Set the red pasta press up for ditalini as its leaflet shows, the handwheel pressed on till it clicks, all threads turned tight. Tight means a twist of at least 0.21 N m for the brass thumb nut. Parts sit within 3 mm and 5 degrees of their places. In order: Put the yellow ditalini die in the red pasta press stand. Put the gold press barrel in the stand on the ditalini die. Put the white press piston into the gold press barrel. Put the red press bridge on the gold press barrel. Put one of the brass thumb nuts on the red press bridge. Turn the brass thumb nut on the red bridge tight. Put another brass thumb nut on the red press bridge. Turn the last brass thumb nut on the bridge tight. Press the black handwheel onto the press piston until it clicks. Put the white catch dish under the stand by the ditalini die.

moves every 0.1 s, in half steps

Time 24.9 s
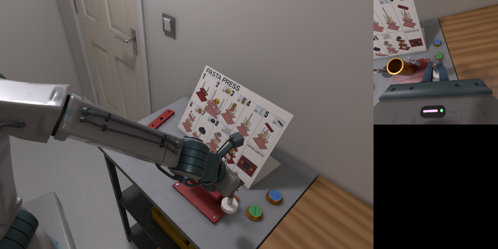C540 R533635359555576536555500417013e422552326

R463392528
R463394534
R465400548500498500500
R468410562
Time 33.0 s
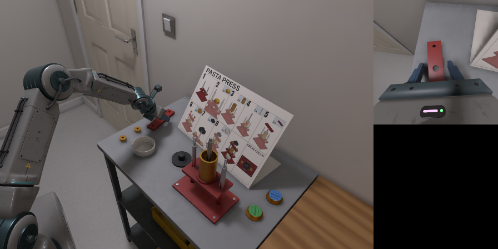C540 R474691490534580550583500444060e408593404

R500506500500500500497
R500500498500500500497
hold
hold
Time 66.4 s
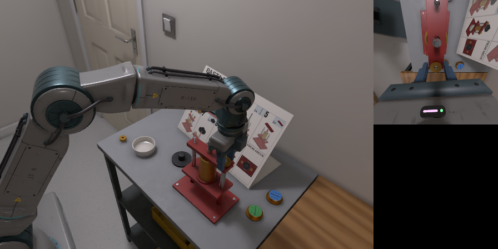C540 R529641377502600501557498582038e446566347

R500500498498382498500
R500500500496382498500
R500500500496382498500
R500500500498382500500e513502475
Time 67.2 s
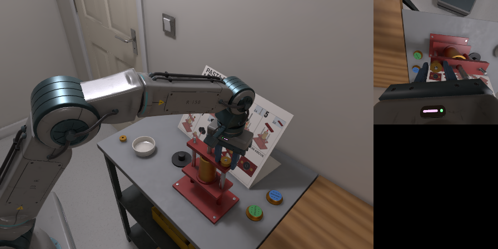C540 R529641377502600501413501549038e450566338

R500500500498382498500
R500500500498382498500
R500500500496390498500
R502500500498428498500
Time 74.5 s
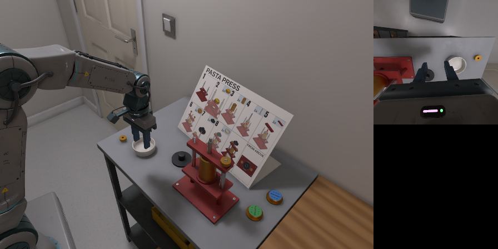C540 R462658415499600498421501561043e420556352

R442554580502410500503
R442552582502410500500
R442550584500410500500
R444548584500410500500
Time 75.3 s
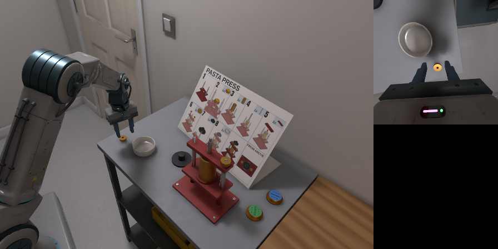C540 R439679450500600499419499442046e430572376

R472520545502452500500
R486510524502476500500
hold
R500500500
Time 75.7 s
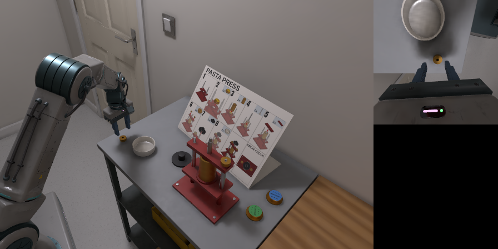C540 R436682456500600500434500425046e431576381

hold
R500504498500500500497
R498524496
R495546494
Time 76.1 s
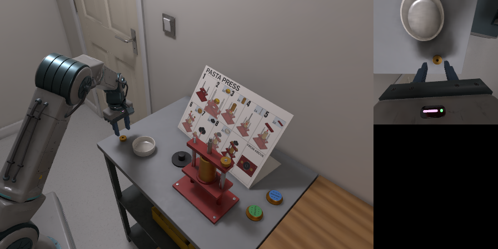C540 R435683456500600500434500425043e431576382

R495554494
R498544496
R500526498
hold
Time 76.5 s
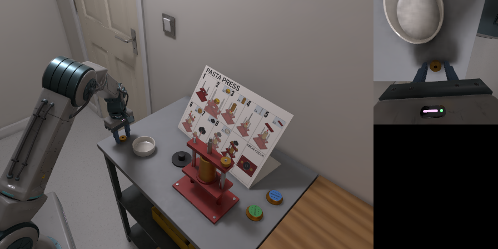C540 R435692455500600500434500425043e432580385

hold
hold
hold
R500500500500500500473
hold
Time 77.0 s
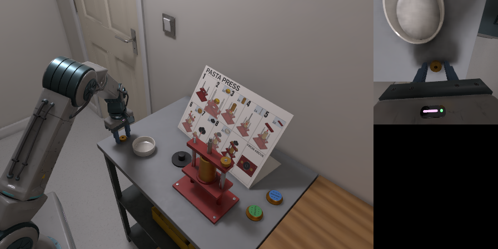C540 R435692455500600500434500425037e432580385

hold
hold
R500496500
R500476500
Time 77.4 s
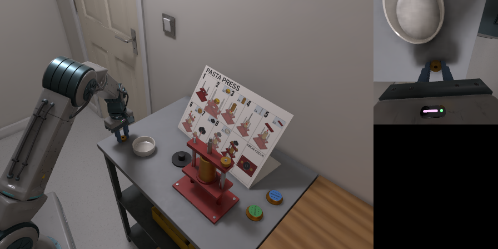C540 R435692455500600500434500425027e432580385

R504450498500498500500e506480475
R523426486500488500500e512470459
R543416471500480500500
R558414462500472500500
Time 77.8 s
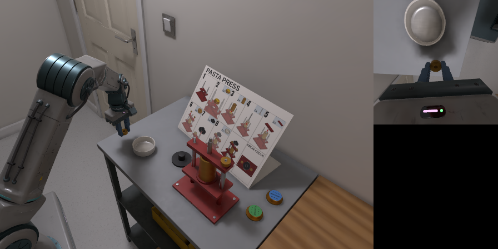C540 R439679452501600500439501421027e434574377

R562416457500470500500
R566418457498468500500
R568420455498466500500
R567424451498466500500
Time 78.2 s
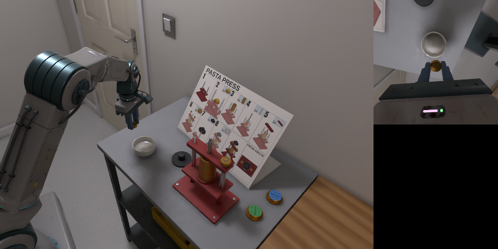C540 R452662443500600500459500409027e436567364

R567426449500466500500
R567426449500466500500
R569426449500466500500
R569430447500464500500
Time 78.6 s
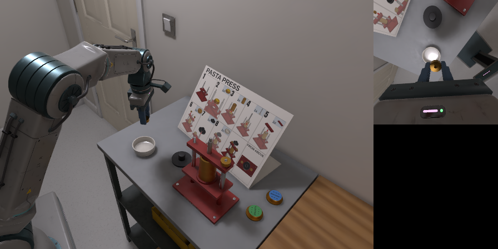C540 R466647433500600501482501402027e437563353

R571432445500464500500
R572434440498464500500
R574438440498464500500
R576446438500462500500
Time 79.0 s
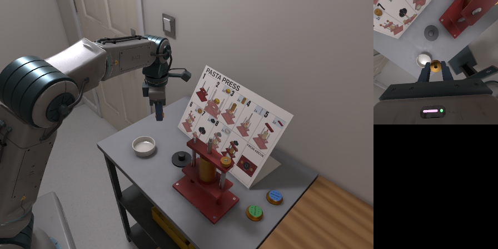C540 R481633421500600501508500400027e438561344

R578452436500462500500
R579462432500462500500
R579476430500462500500
R574496432500464500500
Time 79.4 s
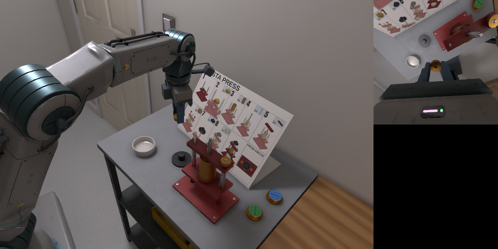C540 R497625407500600501535501406027e442561338

R562512441500470498500
R537524464
R513526487500494500500
R500520500
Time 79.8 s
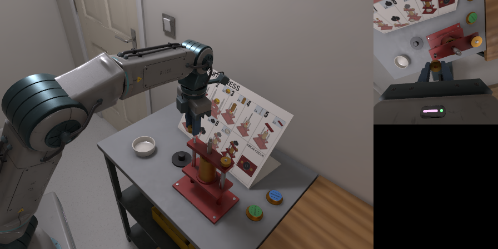C540 R505629398500600501547501412027e445562334

R500512502
hold
hold
hold
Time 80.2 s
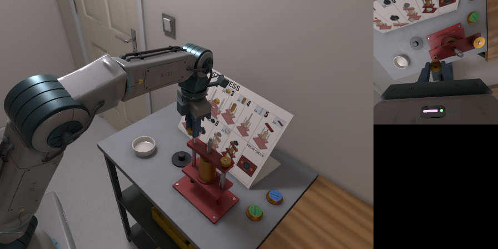C540 R506631399500600501547501412027e446563334

R506508503500500498500
R515518509502500496500
R513522507
R504518504
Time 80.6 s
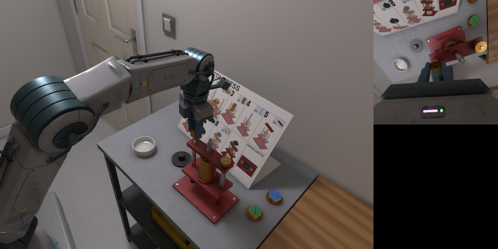C540 R508634400502600502547501412027e447564334

R500518500
R500520500
R502524500
R500524500
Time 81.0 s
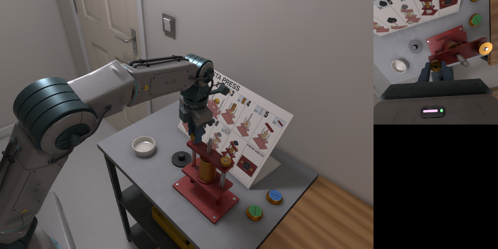C540 R508638400502600502547501412027e448564334

R500516500
R500506500
hold
hold
R500502500502544502504
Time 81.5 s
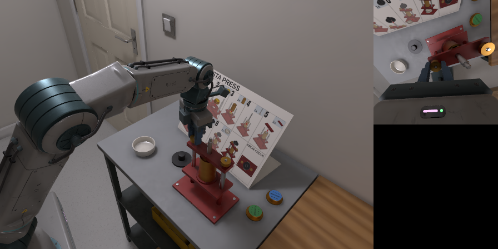C540 R508640400502600502547501412027e448565335

R500502500502588502500
R500502500502612502500
R500502500502612502500
R500502498502612502500
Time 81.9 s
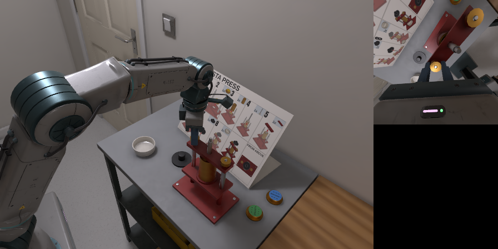C540 R508640400502600501480502402027e445563338

R500502498504612502500
R500502498504612502500
R500502498502612502500
R500502498502614502500
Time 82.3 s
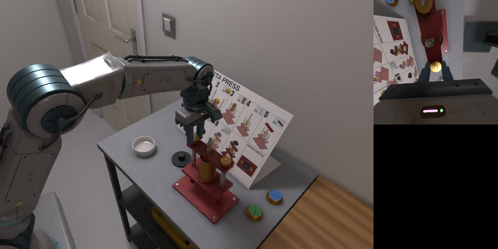C540 R508640400502600501416502445027e442562341

R500502498502614502500
R500502498502612502500
R500502498502612502500
R500502498502612504500
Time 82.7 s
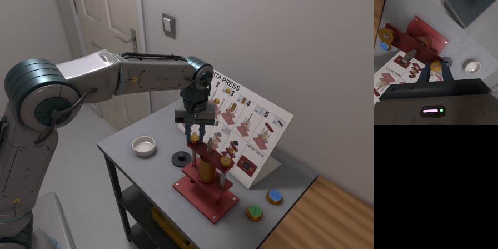C540 R508640400502600501402502522027e439561345

R500502498502612504500
R498502498502612504500
R498502498502612502500
R498502498502612502500
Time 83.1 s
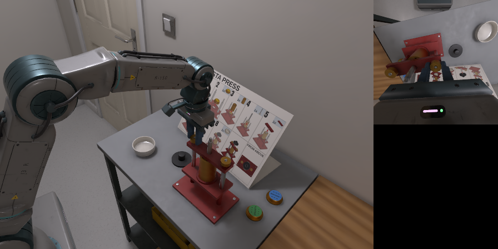C540 R507640400502600501447500585027e437561348

R498502498502612504500
R498502498504612504500
R498502498504612504500
R498502498502612502500
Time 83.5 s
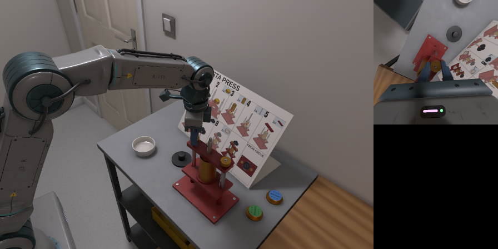C540 R507640400502600502523498597027e435561351

R498502498502612502500
R500502498502612504500
R500502498504612504500
R500500498502612502500
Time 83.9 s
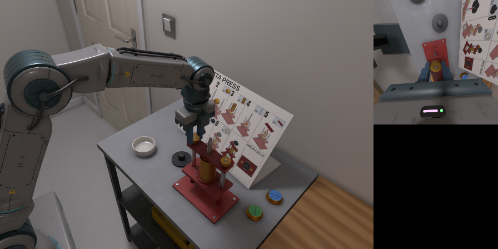C540 R507640400501600502586498551027e433561354

R500500498502614502500
R500500498502614502500
R500500498502612502500e495502509
R500500498502612504500
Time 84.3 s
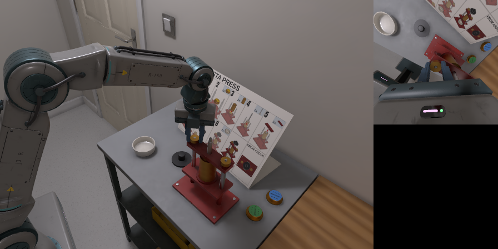C540 R507640400502600502599498484027e431561356

R500500498502604504500
R500500498500568502500
R500500498500528502500
hold
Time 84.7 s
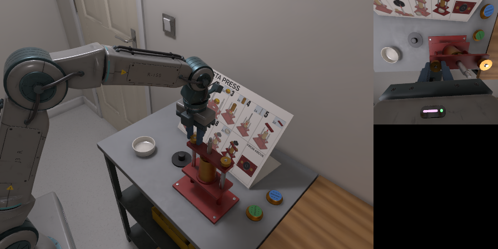C540 R508640400502600502572500431027e430562358

hold
R500500498500452500512
R500500498498406498500
R498502498498384498500
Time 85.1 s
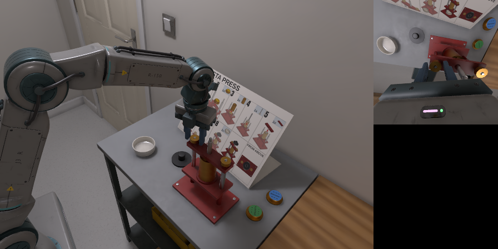C540 R508640400502600502590499456039e431561357

R498500502498382498500
R498500502498382498500
R500498500498382498500
R500500498498382498500
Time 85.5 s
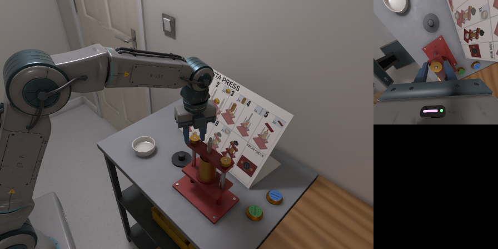C540 R507640400502600502593498537039e433561354

R500500498500382498500
R500500500500382498500
R500500500498382498500
R500500500498382498500
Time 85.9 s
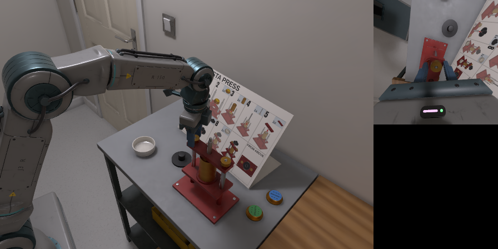C540 R507640400501600502534498594039e435561350

R500500498498382498500
R500500498498382498500
R500500500498382498500
R502500500498382498500
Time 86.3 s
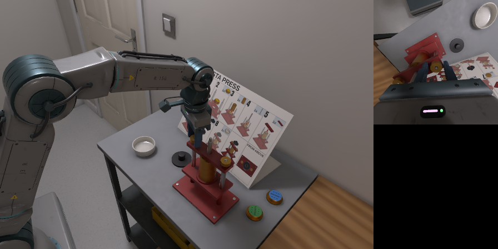C540 R507640400501600502453499588039e437561348

R502500500498382498500
R500500500498384498500
R500500500498384498500
R500500500498382498500
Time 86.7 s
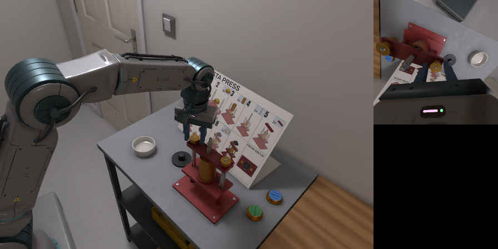C540 R507640400501600501403501525039e439562345

R502500500498382498500e516502478
R500500500500382498500
R500500500500382498500
R500500500498382498500
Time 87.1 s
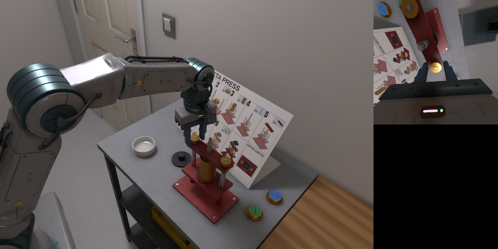C540 R508640400501600502417502445039e443562341

R500500502498390498500
R500500502500430498500
R500500500500472498500
hold
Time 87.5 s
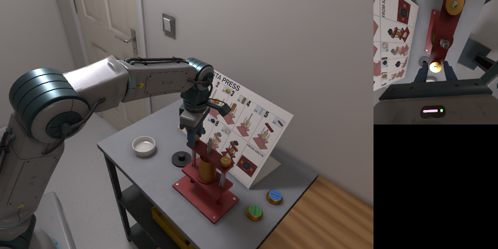C540 R508640400502600502456502410039e444563339

R500500500500500500483
hold
hold
hold
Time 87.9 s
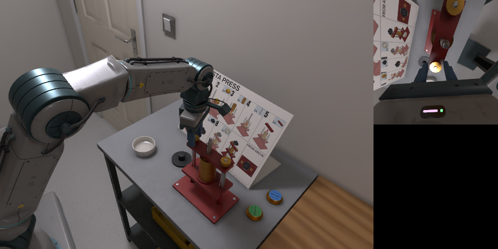C540 R508640400502600502456502410039e444563339

hold
hold
R500500500500508500500
R500500498500546502491
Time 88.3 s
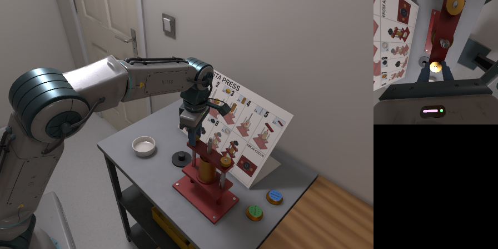C540 R508640400502600502454502411028e444563339

R500500498502588502500
R500500498502612502500
R500500498502618502504
R500500498502618502500
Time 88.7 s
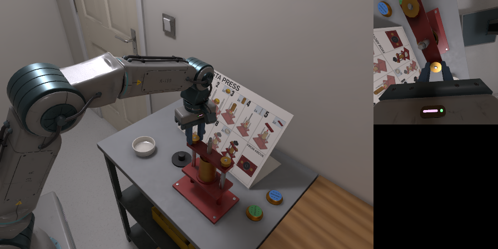C540 R508640400502600501407502462027e442562342

R500500498502618502500
R500500498502618502500
R500500498502618502500
R500500498502618504500
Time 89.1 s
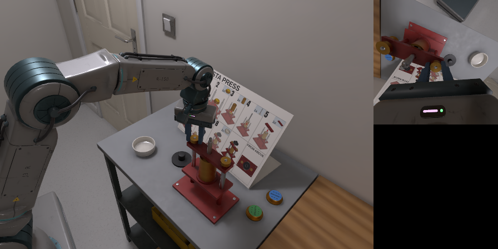C540 R507640400502600501410501543027e439561345

R500500498502618504500
R500500498502618502500
R500500498502618502500
R500500498504618502500
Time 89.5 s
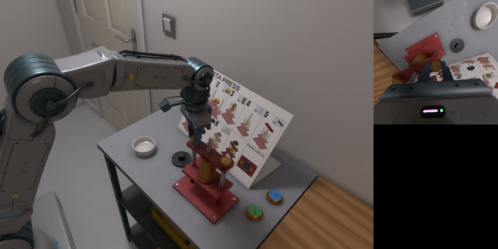C540 R507640400502600501472500596027e437561349

R500500498504618502500
R500500498504618502500
R500500498504618504500
R500500498504618504500
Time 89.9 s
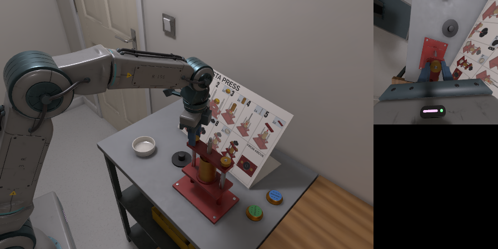C540 R507641400501600502552498585027e435561352

R500500498502618502500
R500500498502618502500
R500500498502618502500
R500500498502618502500
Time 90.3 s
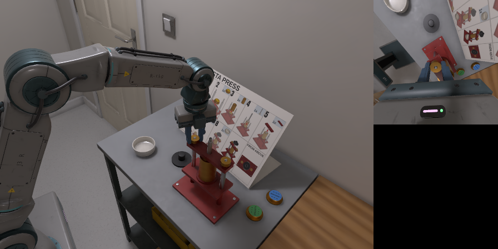C540 R507641400502600502598498519027e432561355

R500500498502618504500
R500500498502618504500
R500500498500610504500
R500500498500572502500
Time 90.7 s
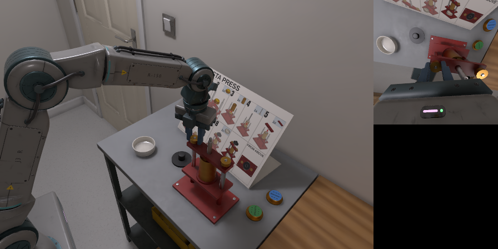C540 R508641400502600502586499448027e430562358

hold
hold
R500500498500500500500
hold
hold
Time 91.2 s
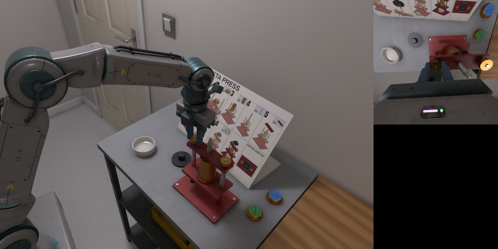C540 R508641400502600502572500431027e430562359

R500500498500452500512e509498485
R498500498498406498500
R500498498498384498500
R498500502498382498500
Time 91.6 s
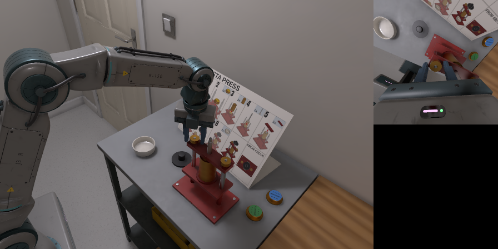C540 R507640400502600502599499486039e432561356

R500500502500382498500
R500500498500382498500
R500498498498382498500
R500500500498382498500
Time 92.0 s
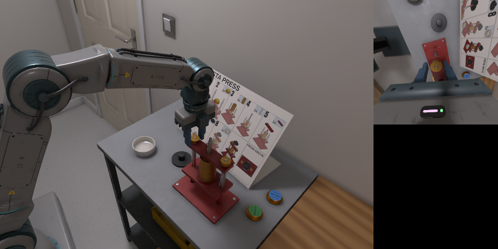C540 R507640400501600502577498564039e434561353

R500500500498382498500
R500500498498382498500
R500498500498382498500
R500500500498382498500
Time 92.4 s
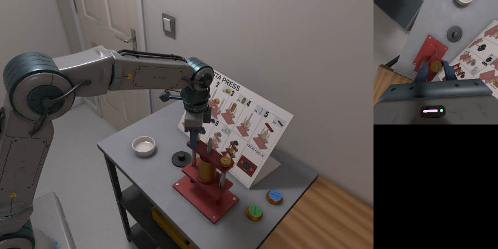C540 R507640400501600502504498600039e436561350

R500500500498382498500
R500500498498382498500
R500500498500384498500
R502500500500384498500
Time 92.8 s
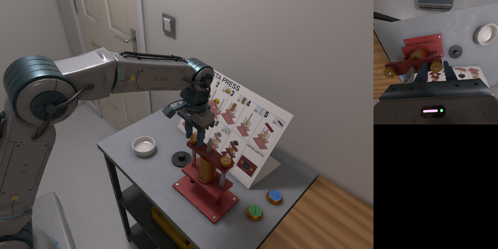C540 R507641400501600502429499570039e438561347

R502500500498382498500
R500500500498382498500
R500500500498382498500
R500500500498382498500
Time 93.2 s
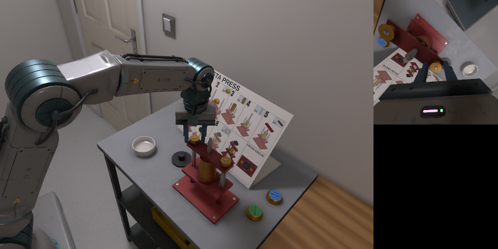C540 R508640399501600502400501494039e440561344

R500500502498382498500e518506480
R500502502498382498500
R502500498498382498500
R500500500500390498500
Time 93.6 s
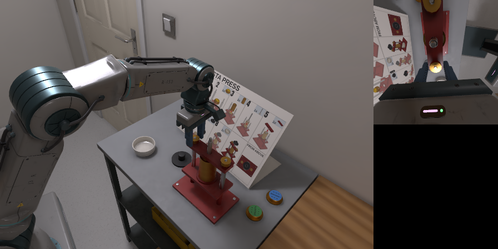C540 R508641400501600501438502422039e444563340

R500500502500430498500
R500500500500472498500
hold
R500500500500500500483
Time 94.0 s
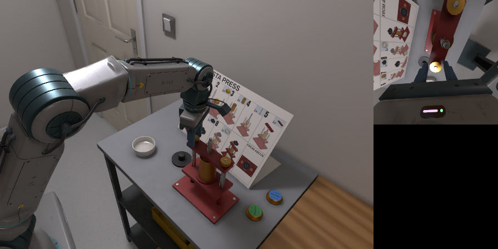C540 R508640400502600502456502410039e444563339

hold
R500500500
hold
R500500500500508500500
